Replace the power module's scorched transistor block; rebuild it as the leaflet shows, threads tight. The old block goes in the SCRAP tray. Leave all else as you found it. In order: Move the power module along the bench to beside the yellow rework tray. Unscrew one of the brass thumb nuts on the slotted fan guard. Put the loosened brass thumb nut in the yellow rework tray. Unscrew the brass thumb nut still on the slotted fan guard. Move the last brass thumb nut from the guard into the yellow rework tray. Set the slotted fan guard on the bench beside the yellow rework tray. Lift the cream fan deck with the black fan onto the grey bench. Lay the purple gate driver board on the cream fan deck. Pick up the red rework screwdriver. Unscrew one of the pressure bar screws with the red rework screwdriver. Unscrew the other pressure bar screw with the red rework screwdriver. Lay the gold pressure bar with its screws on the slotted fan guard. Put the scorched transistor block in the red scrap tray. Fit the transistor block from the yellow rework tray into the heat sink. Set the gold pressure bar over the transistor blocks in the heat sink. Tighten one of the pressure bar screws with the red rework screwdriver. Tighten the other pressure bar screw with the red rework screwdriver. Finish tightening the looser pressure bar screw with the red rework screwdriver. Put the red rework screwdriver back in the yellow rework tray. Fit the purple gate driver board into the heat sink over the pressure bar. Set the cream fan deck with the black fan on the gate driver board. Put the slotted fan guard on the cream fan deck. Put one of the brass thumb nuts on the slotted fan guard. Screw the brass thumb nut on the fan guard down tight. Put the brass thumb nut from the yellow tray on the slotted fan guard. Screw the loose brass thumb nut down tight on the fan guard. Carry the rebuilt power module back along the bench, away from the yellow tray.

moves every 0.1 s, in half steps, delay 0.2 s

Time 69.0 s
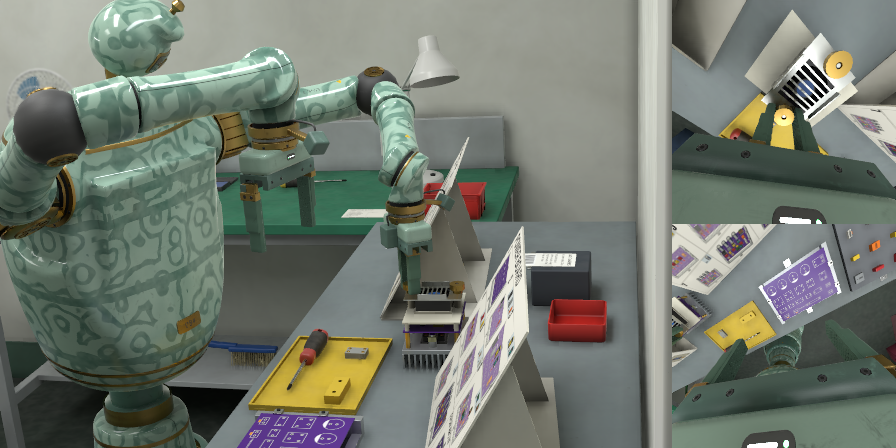C516 R474599591501600500448500415110e409548558 L519653673500600499542499409025e511575742

hold
L498500500500496500500
hold
hold
L498500500500500500510
hold
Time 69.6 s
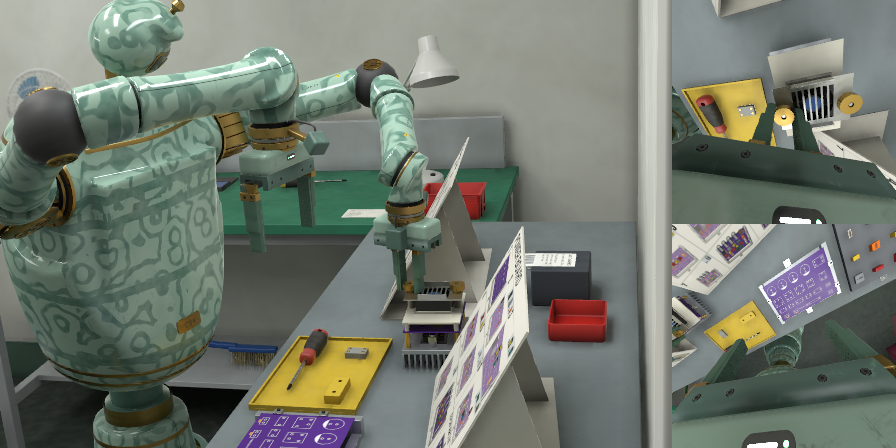C516 R474599591501600500448500415110e409548558 L519653673500600500581500442025e511572740

hold
hold
L500498500500508500500
L500498500500550502500
L500500500500594502500
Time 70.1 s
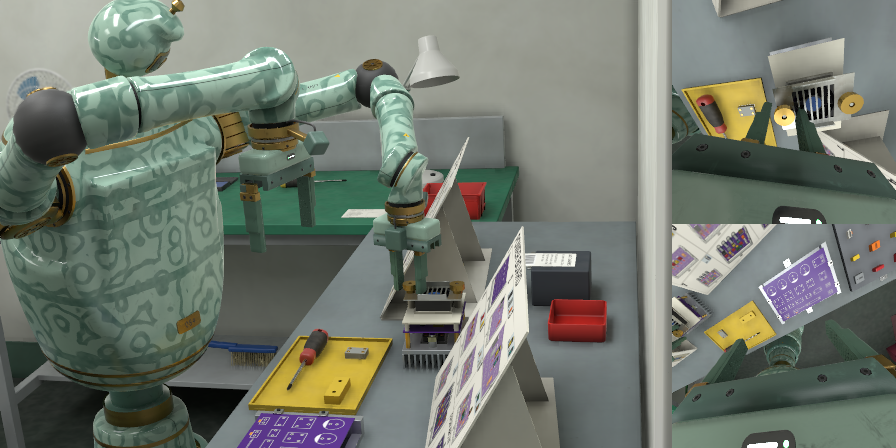C516 R474599591501600500448500415110e409548558 L519653673500600500581500441035e511572740

L500500502500616500500
L500500502498622500500
L500498500498624502500
L498498500500624502500
L498500500500622500500
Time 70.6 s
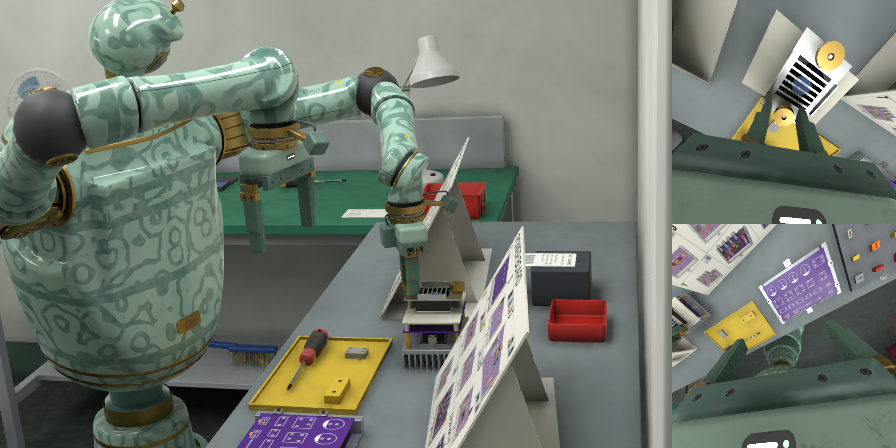C516 R474599591501600500448500415110e409548558 L519653673500600500505500400035e511576742

L500500500500622500500
L500500502500622502500
L498500502500622502500
L498500500500622502500
L500498500500622500500e500510502
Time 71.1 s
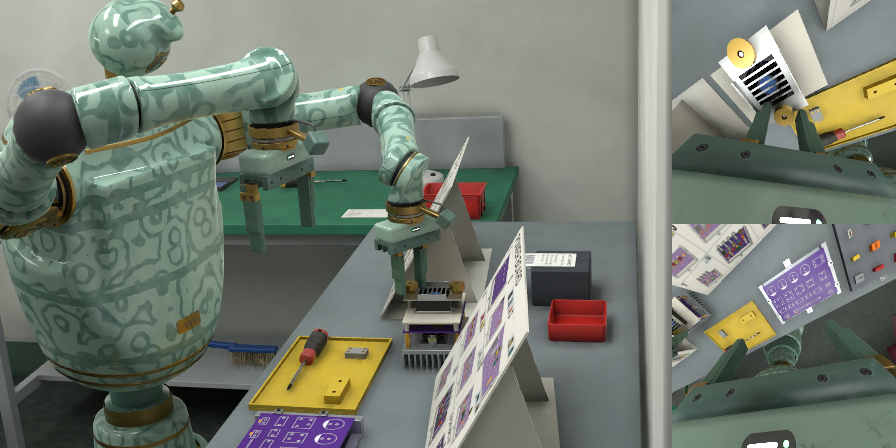C516 R474599591501600500448500415110e409548558 L519653673500600500413500451035e511582743

L500498500498624500500
L500500500498624502500
L498500500500622502500
L498500500500622500500
L498498500500622500500
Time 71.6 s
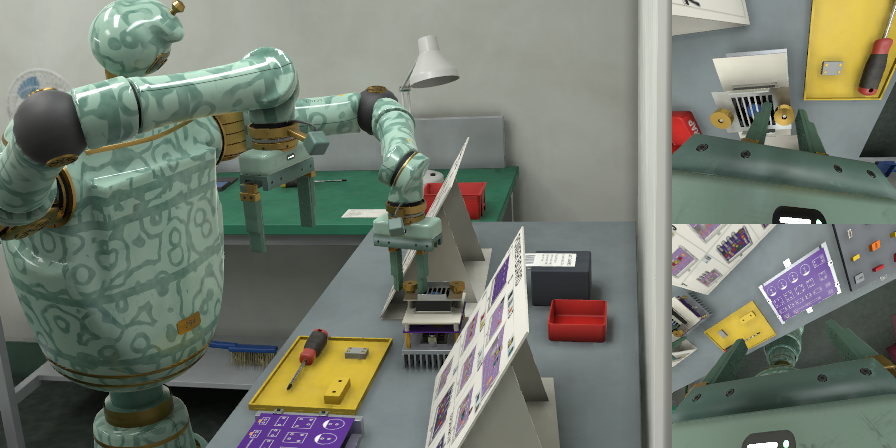C516 R474599591501600500448500415110e409548558 L520653673500600500417500556035e511586744

L500500500500624502500
L500500500498624502500
L500500500498622502500
L500498502498622500500e498510502
L498498500500622500500
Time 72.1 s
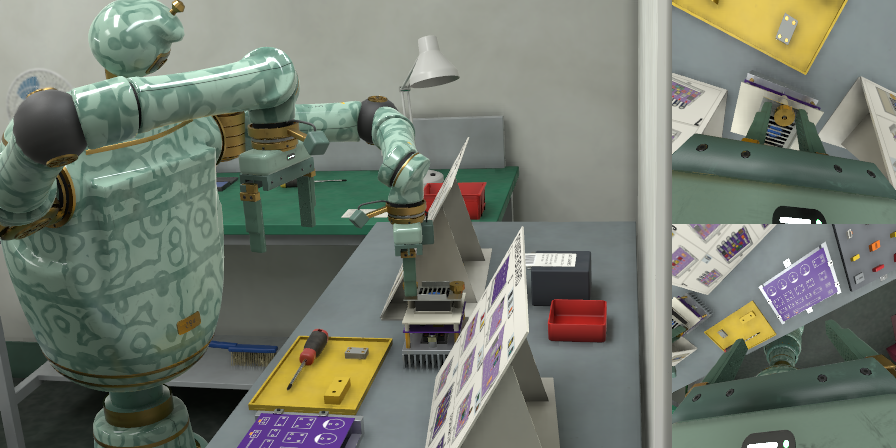C516 R474599591501600500448500415110e409548558 L519653673500600500514500599035e511591745

L498500500500622500500
L498500500500622502500
L500500502498622502500
L500498500498614502500
L500500500500572500500
